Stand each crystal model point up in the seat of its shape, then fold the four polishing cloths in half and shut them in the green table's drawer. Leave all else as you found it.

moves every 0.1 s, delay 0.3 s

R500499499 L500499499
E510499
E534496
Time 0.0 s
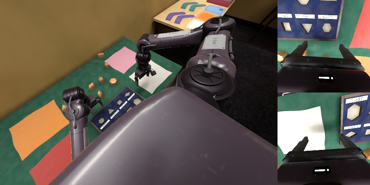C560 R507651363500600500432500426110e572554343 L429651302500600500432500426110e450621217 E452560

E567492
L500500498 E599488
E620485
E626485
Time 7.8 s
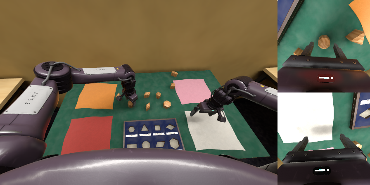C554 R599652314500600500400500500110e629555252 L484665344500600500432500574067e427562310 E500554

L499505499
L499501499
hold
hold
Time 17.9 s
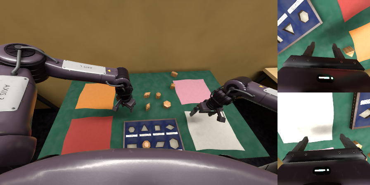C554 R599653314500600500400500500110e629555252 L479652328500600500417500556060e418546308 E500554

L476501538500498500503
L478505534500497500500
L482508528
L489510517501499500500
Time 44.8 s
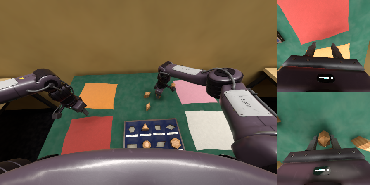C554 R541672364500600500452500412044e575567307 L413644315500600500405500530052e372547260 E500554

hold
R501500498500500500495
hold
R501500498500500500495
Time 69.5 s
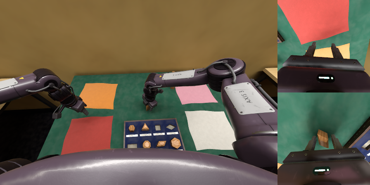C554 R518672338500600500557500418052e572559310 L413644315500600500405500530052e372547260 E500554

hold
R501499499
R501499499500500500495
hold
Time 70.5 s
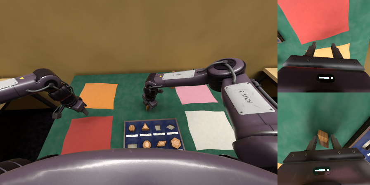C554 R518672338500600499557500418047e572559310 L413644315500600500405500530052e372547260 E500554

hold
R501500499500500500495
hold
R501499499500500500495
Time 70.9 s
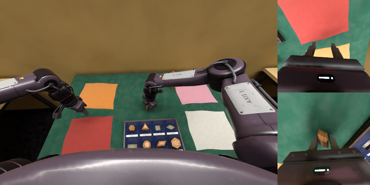C554 R518672338500600500557500418037e573559310 L413644315500600500405500530052e372547260 E500554

R501499499
R501499499500500501495
hold
R501499499500500500495
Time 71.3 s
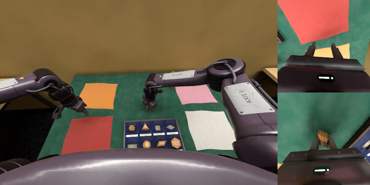C554 R519672338500600500557500418029e572559310 L413644315500600500405500530052e372547260 E500554

hold
hold
R500492499
R501483499
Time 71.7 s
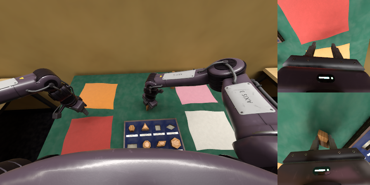C554 R518672338500600500557500418029e573559310 L413644315500600500405500530052e372547260 E500554

R502472499
R502465497500501500500
R505467494500504500500
R509473490500507500500e514485496
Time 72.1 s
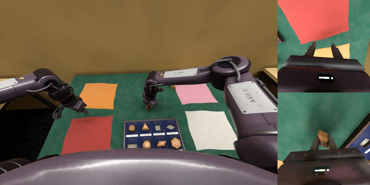C554 R519667338500600500557500418029e574557309 L413644315500600500405500530052e372547260 E500554

R514483485500511500504e517490494
R518492481500514500500e521497493
R521498478499516500500e523502491 Le501498503
R521499478500517500500e522501490
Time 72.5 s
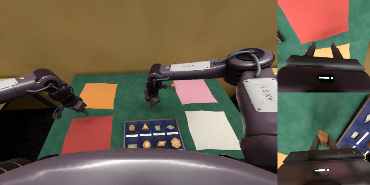C554 R521654335500600500550501413029e580550308 L413644315500600500405500530052e372547260 E500554

R522501477500517500500
R521499478500517500500
R521500477499517500500
R521499478500516500500
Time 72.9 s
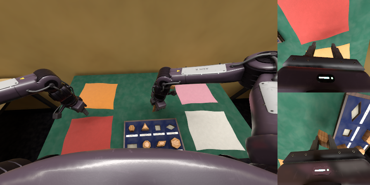C554 R530653326500600501527501404029e590550304 L413644315500600500405500530052e372547260 E500554

R521500478500516500500
R521500477500517500500
R521500477500517500500
R521500478500517500500
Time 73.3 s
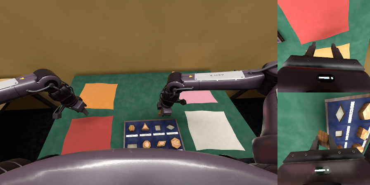C554 R539653316500600501501501400029e601551297 L413645315500600500405500530052e372547260 E500554

R520500479500516500500
R519501479499515500500
R516506483499513500500e514502485
R513511487500509500500e509503489
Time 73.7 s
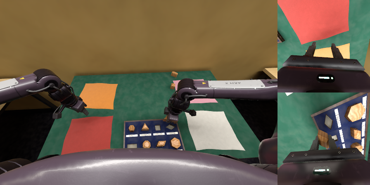C554 R548654307500600501475501403029e611552289 L413644315500600500405500530052e372547260 E500554

R507515493500505500500e504506496
R503518496500502500500e498507502
R501516498
R501511499
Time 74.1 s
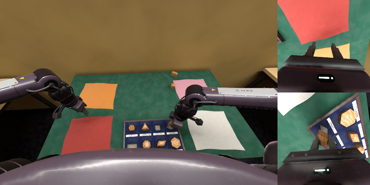C554 R554657300500600500459500409029e617553281 L413644315500600500405500530052e372547261 E500554

R500505499
R500501499
hold
hold
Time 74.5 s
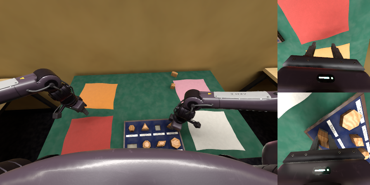C554 R554663300500600500458500409029e616556281 L413644315500600500405500530052e372547260 E500554

R500500499500501500500
R500501499500502500500
R501503499
R501504499
R500504499
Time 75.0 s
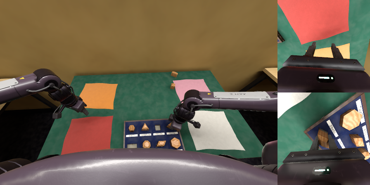C554 R554664300500600500457500410029e616556282 L413644315500600500405500530052e372547260 E500554

R500503499
R500504499
R500504499
R501504500
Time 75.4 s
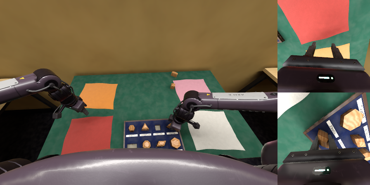C554 R554665300500600500456500410029e616557282 L413644315500600500405500530052e372547261 E500554

R501504500
R501503499
R501503499
R500503499
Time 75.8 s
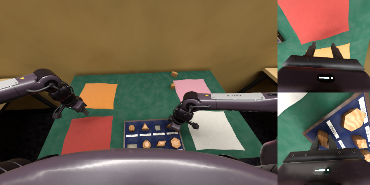C554 R554667300500600500456500410029e615558282 L413644315500600500405500530052e372547260 E500554

R500503499
hold
R501502499
hold
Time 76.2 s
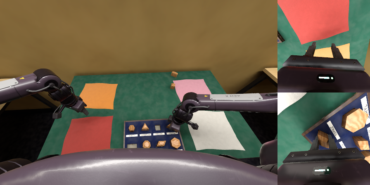C554 R554669300500600500456500410029e615559283 L413644315500600500405500530052e372547260 E500554

R501500499
hold
hold
hold
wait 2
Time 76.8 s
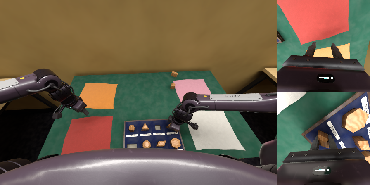C554 R554669300500600500456500410029e615559283 L413644315500600500405500530052e372547261 E500554

R500500499500500500513
hold
hold
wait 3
R501491499
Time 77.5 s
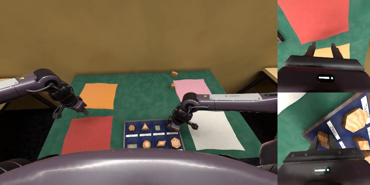C554 R554669300500600500456500410042e615559283 L413644315500600500405500530052e372547260 E500554

R501481499
R502471499
R506465500500502500503
R515469503500505500500
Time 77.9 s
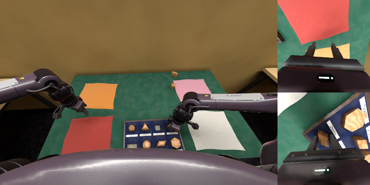C554 R554666300500600500456500410042e615559282 L413644315500600500405500530052e372547260 E500554

R525478505500507500505
R536487508500510500500
R544495510500513500509
R547500511500514500500
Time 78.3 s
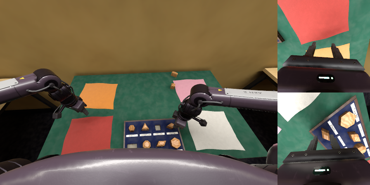C554 R559653301500600500452500412042e620553276 L413644315500600500405500530052e372547261 E500554

R548501511500514500503
R548501511500514500500
R548501511500514500504
R548500511500514499500
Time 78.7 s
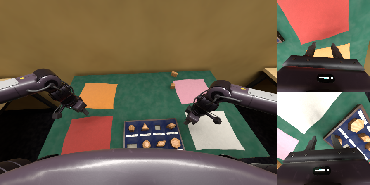C554 R578651306499600500436500423054e627552261 L413644315500600500405500530052e372547261 E500554

R547500511500514499503
R545501510500514500500
R542501509500513500500
R532500507501510499500
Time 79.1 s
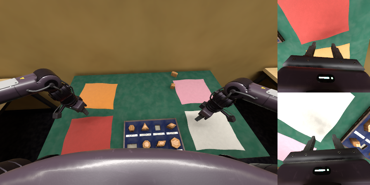C554 R599652311499600500421500439061e629552251 L413644315500600500405500530052e372547261 E500554

R521499505501506499500
R510499502500503499500
hold
hold
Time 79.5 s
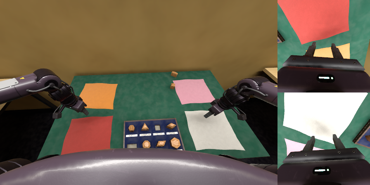C554 R615652315499600501411500454061e630553249 L412644315500600500405500530052e372547261 E500554

hold
hold
hold
R499499499
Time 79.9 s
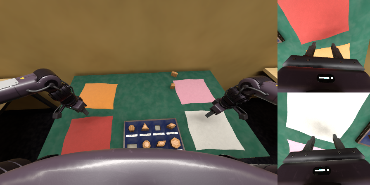C554 R617652316500600500411500455061e630553249 L413644315500600500405500530052e372547261 E500554

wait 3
B500498503
B500494511
B500487522
B500480534
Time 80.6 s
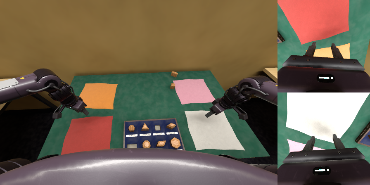C554 R617652316500600500411500455061e630553249 L413644315500600500405500530052e372547261 E500554

B500474545
B500468554
B501464562
B501461568
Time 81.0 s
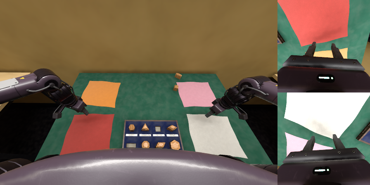C554 R617652316500600500411500455061e630553247 L413644315500600500405500530052e372547263 E500554

B502459572
B502457575
B502456576
B501457573
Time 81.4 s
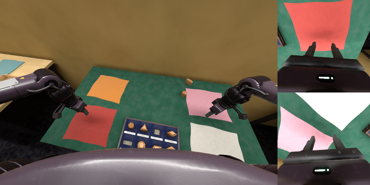C554 R617652316500600500411500455061e628553246 L413644315500600500405500530052e371547265 E500554

B501459570
B501463565
B501467559
B501471550
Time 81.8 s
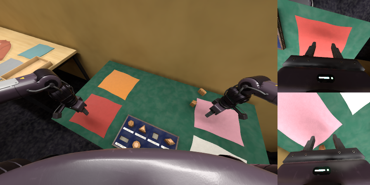C554 R617652316500600500411500455061e628553246 L412644315500600500405500530052e370547264 E500554

B500477540
B500483529
B500490518
hold
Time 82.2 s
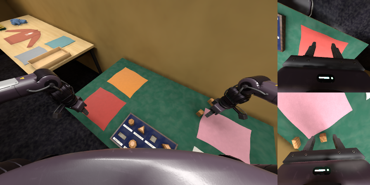C554 R617652316500600500411500455061e628553247 L412644315500600500405500530052e371547263 E500554

hold
hold
hold
hold
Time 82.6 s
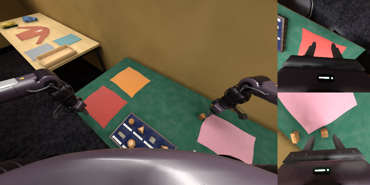C554 R617652316500600500411500455061e629553249 L412644315500600500405500530052e371547260 E500554

R501501499
R500505500500499500500
R498512501500499500497
R497521502500498500500
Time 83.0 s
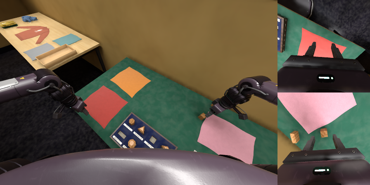C554 R617652316500600500411500455061e630553249 L413644315500600500405500530052e372547261 E500554

R497528503500497500500
R498531504500497500500
R498530504501497500500
R498523502501497500497
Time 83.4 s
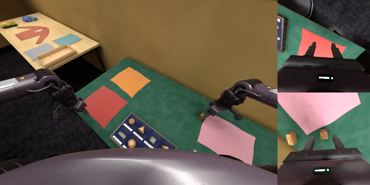C554 R616660317500600500412500453061e629553252 L413644315500600500405500530052e372547261 E500554

R499514501
R499506500500499500500
hold
hold
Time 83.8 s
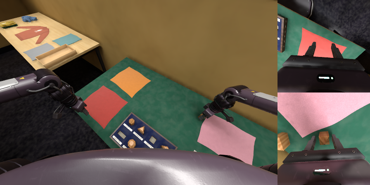C554 R616672318500600500414500449055e627557259 L412644315500600500405500530052e372547260 E500554

R500499498500500500495
hold
R500500499500500500495
hold
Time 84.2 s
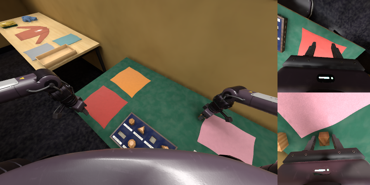C554 R616673318500600500414500449050e627557261 L413644315500600500405500530052e372547260 E500554

R499499499500500500495
hold
R500499499501500500495
hold
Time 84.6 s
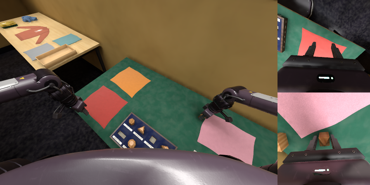C554 R616673318500600500414500449040e627557261 L413644315500600500405500530052e372547261 E500554

R500499499500500500495
hold
R500499500500500500495
hold
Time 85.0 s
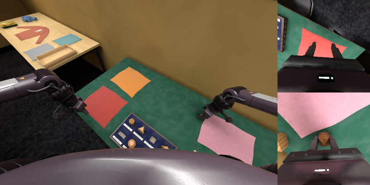C554 R616673318500600500414500449032e627557260 L413644315500600500405500530052e372547261 E500554

R499499499500500500495
hold
R500499499500500500504
hold
hold
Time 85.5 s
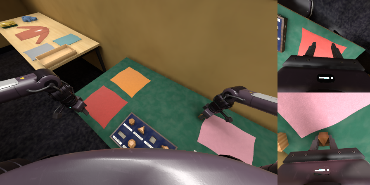C554 R616673318500600500414500449031e627557260 L413644315500600500405500530052e372547261 E500554

R499492499
R499483499
R497473498
R493468496500499500500
R483472494500498500500
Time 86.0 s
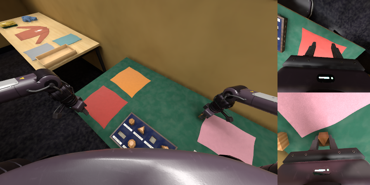C554 R616670318500600500414500449031e627557260 L412644315500600500405500530052e372547260 E500554

R473481491500497500500
R464489488500495500500
R458495486500494500500
R455498485500494500500e498498512
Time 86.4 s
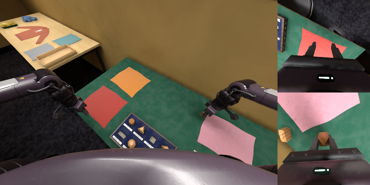C554 R610658317500600500415500447031e629554254 L412644315500600500405500530052e372547261 E500554

R454499484500495500500
R455498485500495500500
R455498484499494500500
R454498484500494501500
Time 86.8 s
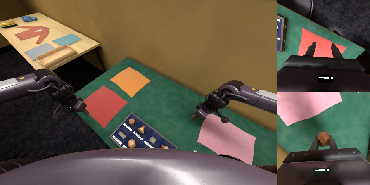C554 R592656311500600501420500440031e629553255 L413644315500600500405500530052e372547261 E500554

R454499484500494501500
R455499484500494500500
R455498485500494500500e481504536
R455498485500494500500e478504538
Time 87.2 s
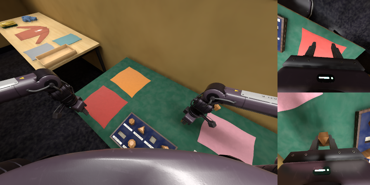C554 R571656304500600500426500433031e626554263 L413644315500600500405500530052e372547261 E500554

R455498484500494500500e473506539
R456499483500495501500e468507537
R458499481500496501500e466509534
R460500477500497500500e463511533
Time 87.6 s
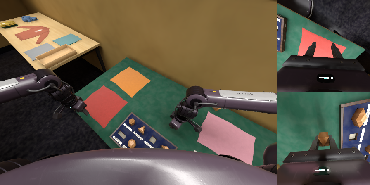C554 R551656298500600500432501427031e618557279 L413644315500600500405500530052e372547261 E500554

R463501473500498500500e458504533
R468504474e460502528
R474507478
R484512483
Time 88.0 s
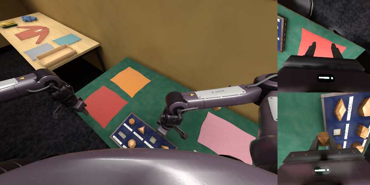C554 R533656289500600500436500423031e603561294 L413644315500600500405500530052e372547260 E500554

R493516491
R498514496
R500510498
R500505499
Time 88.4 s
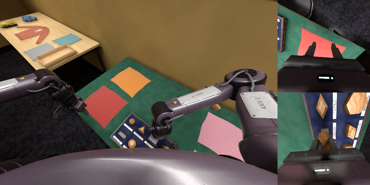C554 R523660280500600500437500423031e589565304 L413645315500600500405500530052e373547261 E500554

hold
hold
hold
hold
